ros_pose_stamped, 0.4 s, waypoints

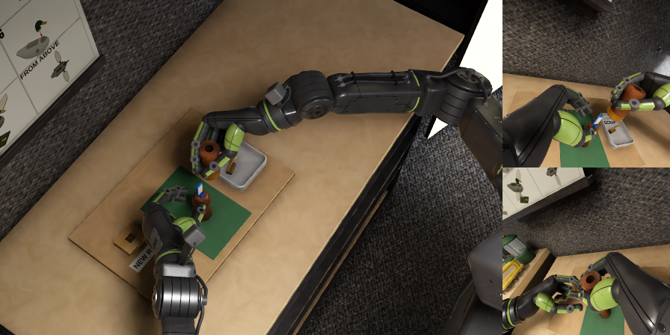R 562 -88 937, 3 85 -53, 99 -9 -7, 0, tips 15 38 123, 24 52 124, 6 52 124, -10 45 57, -22 42 51. L 563 -47 880, -3 -87 -50, -100 5 -3, 23, tips 15 -28 125, 24 -66 125, 6 -66 125, -10 -41 62, -22 -40 56. Base. Camera 201 418 2006, 23 -44 -86, -86 -51 3
right_pose: {position: {x: 0.5624, y: -0.0876, z: 0.9375}, orientation: {x: -0.656, y: -0.577, z: -0.336, w: 0.351}}
right_gripper: {position: 0.0000}
right_thumb: {thumb_x: 0.0149, thumb_y: 0.0382, thumb_z: 0.1228}
right_index: {index_x: 0.0235, index_y: 0.0516, index_z: 0.1239}
right_middle: {middle_x: 0.0057, middle_y: 0.0524, middle_z: 0.1245}
right_ring: {ring_x: -0.0099, ring_y: 0.0448, ring_z: 0.0568}
right_little: {little_x: -0.0219, little_y: 0.0417, little_z: 0.0508}
left_pose: {position: {x: 0.5635, y: -0.0472, z: 0.8795}, orientation: {x: 0.590, y: -0.633, z: 0.355, w: 0.354}}
left_gripper: {position: 0.0231}
left_thumb: {thumb_x: 0.0148, thumb_y: -0.0278, thumb_z: 0.1246}
left_index: {index_x: 0.0236, index_y: -0.0658, index_z: 0.1253}
left_middle: {middle_x: 0.0063, middle_y: -0.0661, middle_z: 0.1253}
left_ring: {ring_x: -0.0100, ring_y: -0.0410, ring_z: 0.0622}
left_little: {little_x: -0.0218, little_y: -0.0396, little_z: 0.0558}
base: {forward: 0.0000, left: 0.0000, turn_left: 0.000}

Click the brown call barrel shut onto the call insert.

right_pose: {position: {x: 0.5653, y: -0.0589, z: 0.9343}, orientation: {x: -0.656, y: -0.577, z: -0.336, w: 0.351}}
right_gripper: {position: 0.0002}
right_thumb: {thumb_x: 0.0127, thumb_y: 0.0468, thumb_z: 0.1200}
right_index: {index_x: 0.0225, index_y: 0.0487, index_z: 0.1231}
right_middle: {middle_x: 0.0055, middle_y: 0.0498, middle_z: 0.1232}
right_ring: {ring_x: -0.0102, ring_y: 0.0441, ring_z: 0.0566}
right_little: {little_x: -0.0215, little_y: 0.0413, little_z: 0.0514}
left_pose: {position: {x: 0.5285, y: -0.0038, z: 0.8679}, orientation: {x: 0.585, y: -0.640, z: 0.336, w: 0.367}}
left_thumb: {thumb_x: 0.0147, thumb_y: -0.0279, thumb_z: 0.1247}
left_index: {index_x: 0.0236, index_y: -0.0661, index_z: 0.1252}
left_ring: {ring_x: -0.0101, ring_y: -0.0412, ring_z: 0.0649}
left_little: {little_x: -0.0214, little_y: -0.0397, little_z: 0.0586}
base: {forward: -0.0003, left: -0.0005, turn_left: 0.000}
